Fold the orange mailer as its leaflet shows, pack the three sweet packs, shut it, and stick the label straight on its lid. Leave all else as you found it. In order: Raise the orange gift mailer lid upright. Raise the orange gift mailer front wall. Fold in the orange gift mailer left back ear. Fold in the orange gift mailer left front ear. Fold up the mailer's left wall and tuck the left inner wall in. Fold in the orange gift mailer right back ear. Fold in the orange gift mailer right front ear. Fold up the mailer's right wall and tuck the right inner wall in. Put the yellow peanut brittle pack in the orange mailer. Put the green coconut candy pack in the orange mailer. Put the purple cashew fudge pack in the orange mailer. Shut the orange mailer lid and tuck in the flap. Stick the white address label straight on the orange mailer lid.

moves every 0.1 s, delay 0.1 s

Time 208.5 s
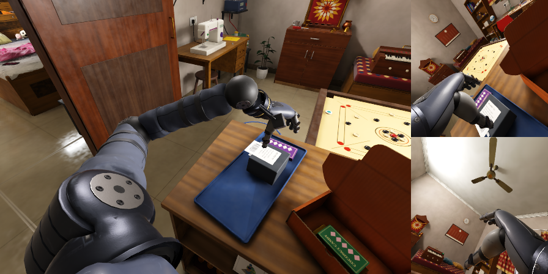C541 R626521313540526588510403524096t515488623i521604625m504607625r487607622l472604602e610601225 L525588368520597514422524442090t515506624i521400626m504401625r487400622l472400605e423582340 E538541

E378513
E404510
E439507
hold
hold
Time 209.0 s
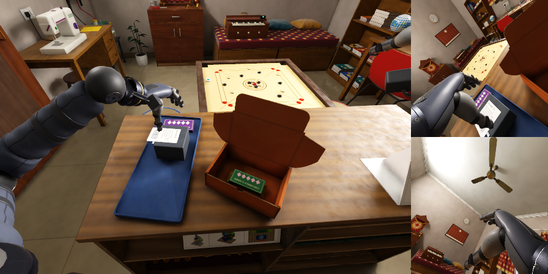C544 R582520357501526597500403526096t515488623i521604625m504607625r487607622l472604602e603600270 L468587367513597521452524416090t514506624i521400626m504401625r487400622l472400605e386581302 E514544

hold
hold
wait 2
L499508515498495501500
L497516530495490501500r500501500
L498521540493487501500t501495501i500502500m500502500l500501501
